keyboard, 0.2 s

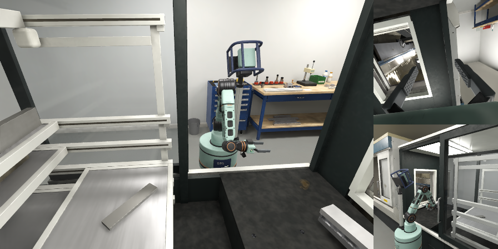R 480 633 988, 99 9 9, -9 1 100, 80. Camera 939, -1 43 90, 100 1 0

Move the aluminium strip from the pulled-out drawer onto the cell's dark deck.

> a36 f10 s41 k7 e3 j3
